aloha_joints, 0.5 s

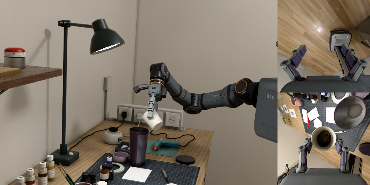R joints 29 62 108 90 -94 -109, 514 -315 233, 38 45 -81, -59 -55 -58, 62. L joints -1 135 118 132 -70 21, 402 337 235, 0 0 -100, 0 -100 0, 106. Torso joints 573. Camera 1303 909 612, -50 -85 -19, -87 50 6
[-0.012, 2.365, 2.061, 2.298, -1.217, 0.359, 1.00, 0.508, 1.078, 1.876, 1.567, -1.637, -1.900, 0.59, 0.573]

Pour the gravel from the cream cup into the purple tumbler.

[-0.011, 2.365, 2.061, 2.297, -1.217, 0.359, 1.00, 0.405, 1.152, 1.623, 1.961, -1.498, -2.027, 0.54, 0.573]
